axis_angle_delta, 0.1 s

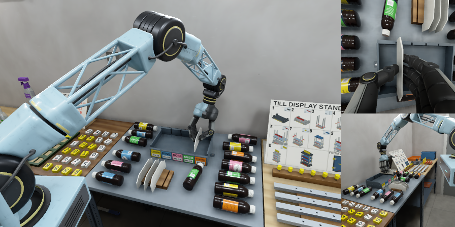R 675 -426 104, -22 25 -94, 27 94 19, 0, tips 0 -8 173, 30 13 178, 0 13 178, -30 12 178. Base. Camera -228 -406 717, 88 11 -47, 9 -99 -6

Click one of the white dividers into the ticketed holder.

position: 0.1 0.0 -0.5; thumb: 0.0 2.1 -1.1; index: 0.0 -1.5 -0.7; middle: 0.0 -1.5 -0.6; ring: 0.0 -1.5 -0.6
